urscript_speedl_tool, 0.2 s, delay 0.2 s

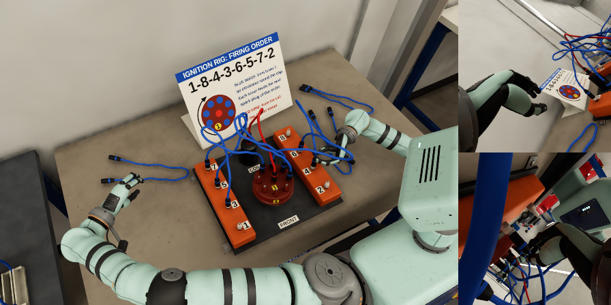R 259 927 607, -98 1 -19, 19 5 -98, 5, tips 8 29 105, 20 46 106, 6 46 105. L -274 811 445, 30 66 69, -30 75 -59, 22, tips 13 -22 105, 20 -57 105, 5 -57 105. Base. Camera 1052, -2 83 56, 100 3 0

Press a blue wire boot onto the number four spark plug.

speedl(in_tool([-0.001, 0.003, 0.000, 0.00, 0.00, 0.00]), a=5) # right
rq_move(173) # right
set_thumb([-0.003, -0.003, -0.002]) # right
set_index([-0.006, 0.013, -0.003]) # right
set_middle([0.000, 0.000, 0.000]) # right
speedl(in_tool([0.002, 0.001, -0.003, 0.00, 0.00, 0.00]), a=5) # left
rq_move(185) # left
set_thumb([0.000, 0.000, 0.000]) # left
set_index([0.000, 0.000, 0.000]) # left
set_middle([0.000, 0.000, 0.000]) # left
set_base([0.000, 0.000, 0.00])
